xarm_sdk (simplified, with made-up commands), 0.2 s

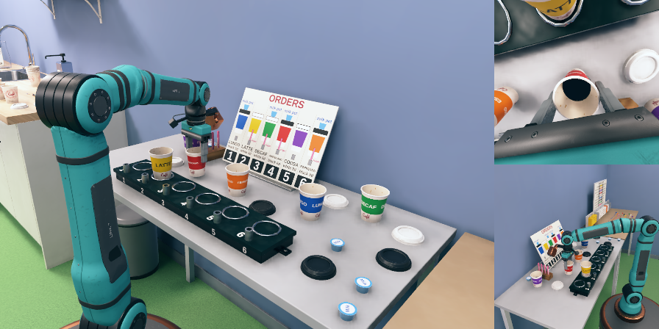R 407 387 78, 0 0 -100, -39 92 0, 69. Base. Camera 60 -871 572, 37 85 -37, 92 -39 2
arm.set_servo_cartesian([407.2, 387.1, 78.1, -179.9, -0.2, -157.0])
arm.set_gripper_position(531)
base.move(0.0, 0.0, 0.0)

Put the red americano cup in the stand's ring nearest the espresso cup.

arm.set_servo_cartesian([405.8, 378.1, 129.7, -180.0, 0.2, -157.0])
arm.set_gripper_position(508)
base.move(-0.1, 0.1, 0.0)
